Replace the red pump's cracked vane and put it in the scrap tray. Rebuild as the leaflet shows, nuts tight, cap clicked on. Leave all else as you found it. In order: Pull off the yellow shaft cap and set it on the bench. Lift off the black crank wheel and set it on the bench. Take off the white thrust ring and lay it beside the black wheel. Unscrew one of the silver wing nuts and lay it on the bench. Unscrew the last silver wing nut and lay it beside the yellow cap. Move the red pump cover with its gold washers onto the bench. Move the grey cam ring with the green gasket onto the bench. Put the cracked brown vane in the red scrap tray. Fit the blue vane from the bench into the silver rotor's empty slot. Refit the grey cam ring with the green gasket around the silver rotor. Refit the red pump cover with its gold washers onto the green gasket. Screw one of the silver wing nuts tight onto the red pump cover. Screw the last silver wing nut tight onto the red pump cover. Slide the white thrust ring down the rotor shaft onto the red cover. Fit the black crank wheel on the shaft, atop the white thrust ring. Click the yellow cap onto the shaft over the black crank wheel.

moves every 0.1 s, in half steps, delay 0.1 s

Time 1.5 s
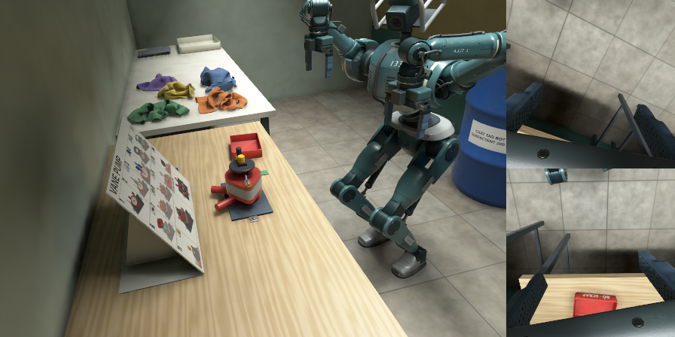C529 R552594578501600499543499410110e556553652 L598613489499600500543500410110e672564499

hold
R500496500 L500496500
R500484500e500484500 L500484500e500484500
R500468500e500466500 L500468500e500466500
R500454500e500454500 L500452500e500454500
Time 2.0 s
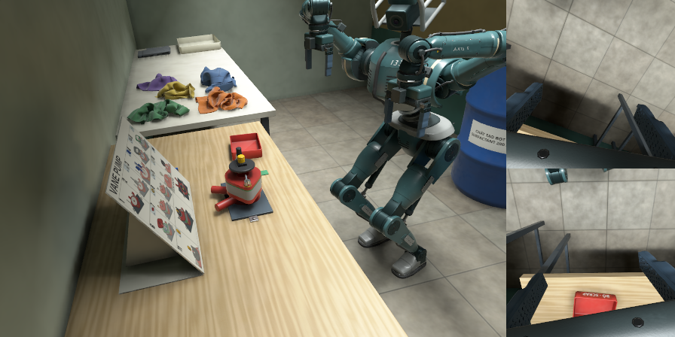C529 R552590578501600499543499410110e556550652 L598610489499600500543500410110e672561499

R500446500e502454499 L500446500e498452501
R500446500e502454499 L500446500e500454503
R500454500e502456499 L500456500e500456500
R500458500e500456500 L500458500e500456500
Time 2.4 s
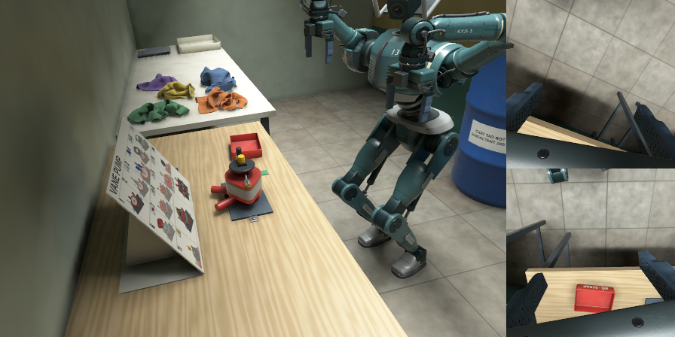C529 R552578578501600499543499410110e556540652 L598598489499600500543500410110e672551500

R500458500e500458500 L500458500e500456500
R500458500e500458500 L500458500e500458500
R500458500e500458500 L500458500e500458500
R500464500e498460501 L500464500e502460499
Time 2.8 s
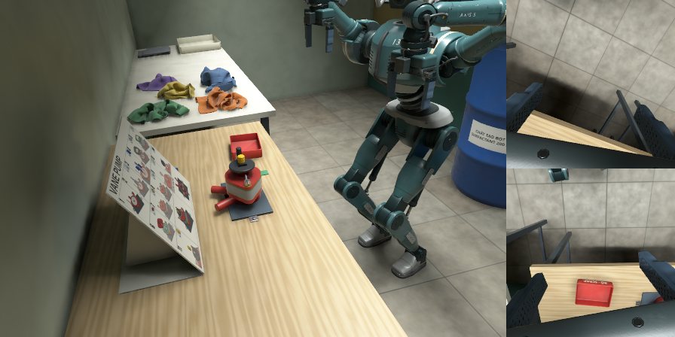C529 R552570578501600499543499410110e556531652 L598590489499600500543500410110e672542500

R500476500e497466502 L500476500e500466497
hold
hold
hold
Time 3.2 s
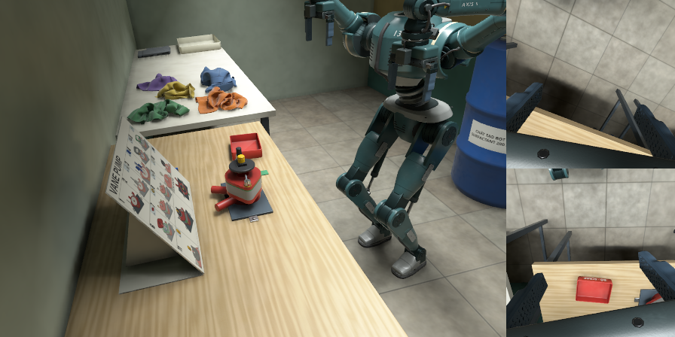C529 R552568578501600499543499410110e556527652 L598587489499600500543500410110e672537499

hold
hold
hold
B503503500
B508507501
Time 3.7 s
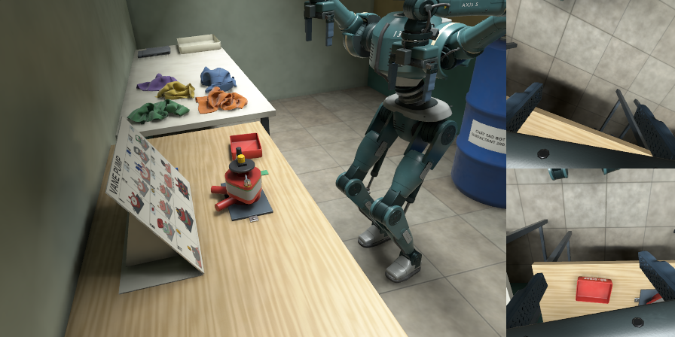C529 R552567578501600499543499410110e556527652 L597586488499600500543500410110e672537499

B514511502
B520515503
B525519503
B529523503
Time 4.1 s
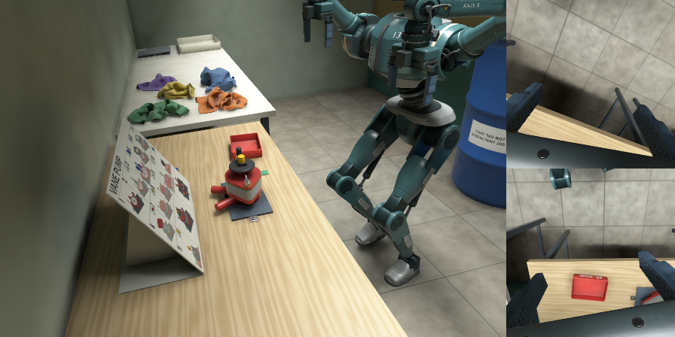C529 R548567571501600499544499410110e551527643 L595586481499600500544500410110e668537490

B533526504
B537529504
B540532505
B543534505
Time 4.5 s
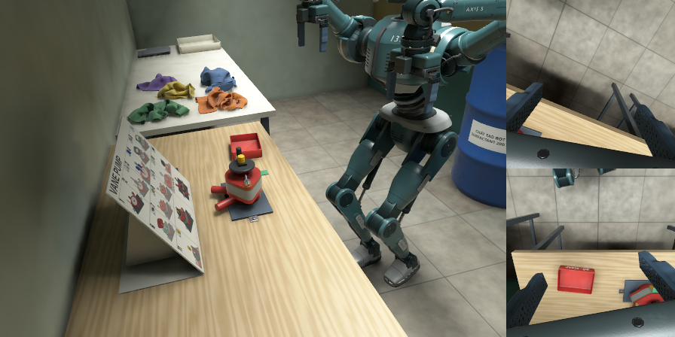C529 R541567553501600499545499411110e543527624 L588587464499600500545500411110e661537473

B546537505
B548538505
B549539506
B549539506
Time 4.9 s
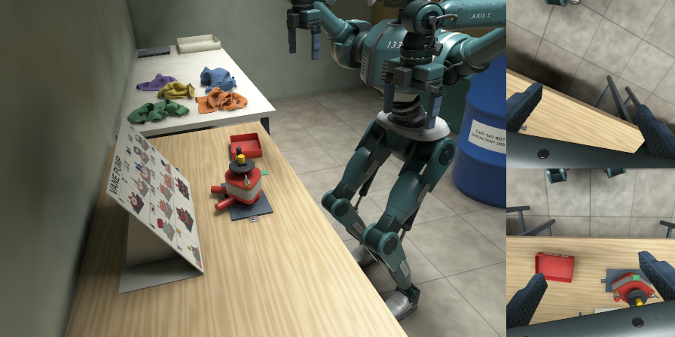C529 R530567525501600499546499411110e532527600 L579587437499600500546500411110e653537451

B550540506
B549540506
B549539506
B547537506
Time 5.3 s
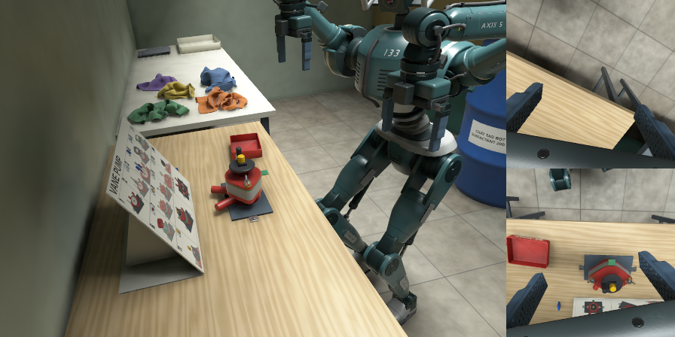C529 R521567502501600499548499412110e521527573 L572587415499600500548500412110e644537426

B545536505
B543534505
B540531505
B536529505
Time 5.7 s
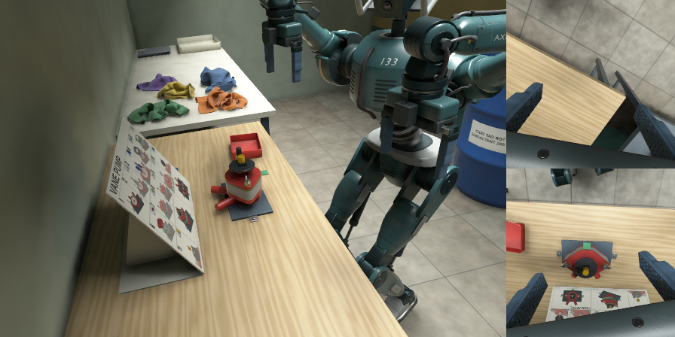C529 R513567479501600499549499413110e511527550 L564587392499600500549500413110e637537405

B532526504
B528522503
B524518502
B518514502
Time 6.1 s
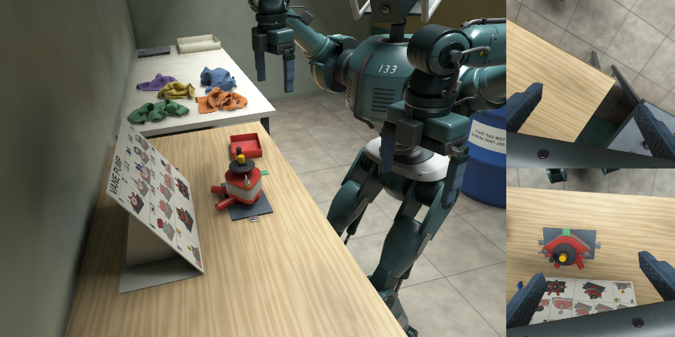C529 R507567462501600500550499413110e505527535 L560587376499600500550500413110e632537391

B513510502
B507506501
hold
hold
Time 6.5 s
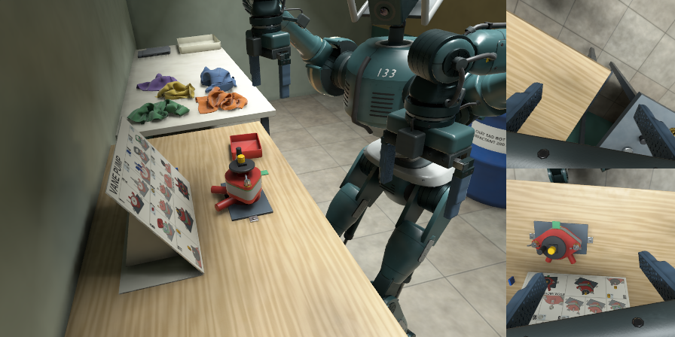C529 R505567456501600500550499414110e503527530 L558587370499600500550500414110e631537387

R483524522501528502460
R463552538501560502460
R454572545500584500460e484504553
R458576545498594501460
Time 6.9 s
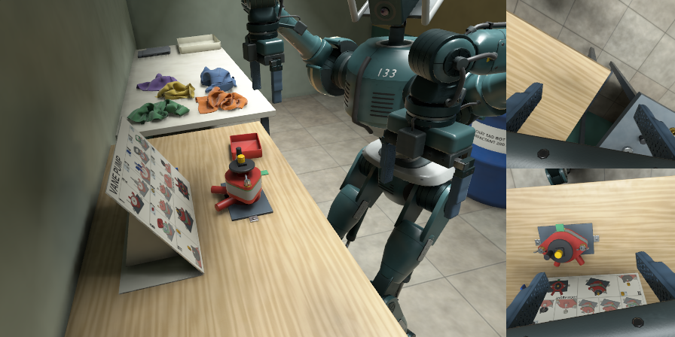C529 R500574461500600500524500403095e501528537 L558587370499600500550500414110e631537387

R463574541498598501460
R465572537500598500460e494500533
R465574537500600500461e499498526
R467576536500600500500e499500523
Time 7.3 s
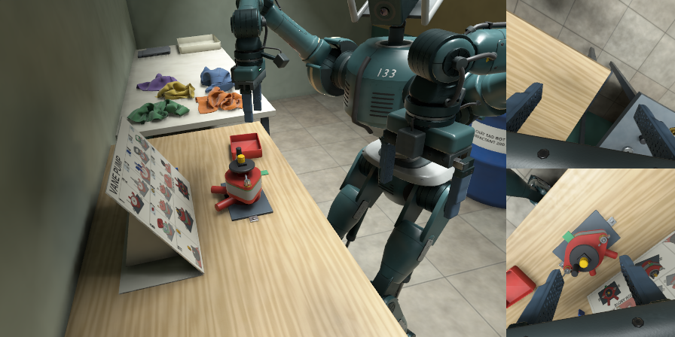C529 R492590469500600500455500411059e499528545 L558586370499600500550500414110e631537387

R466580539500598500500e480524527
R465582537500594503500e462544529
R472578530500576500500e460552526
R482560520500552500500e473538514
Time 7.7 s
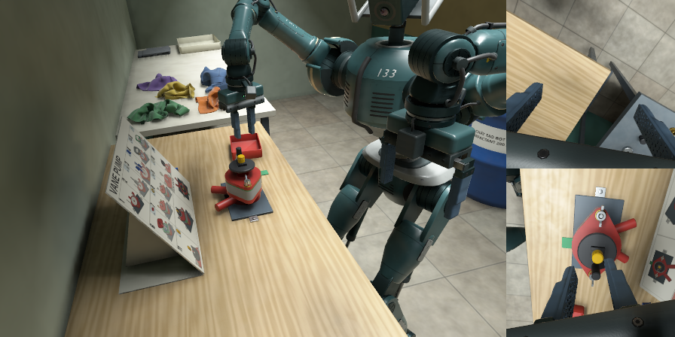C529 R485607477500600500408500460033e493535550 L558587370499600500550500414110e631537387

R491534511501528502500e487520506
R497510502
hold
hold
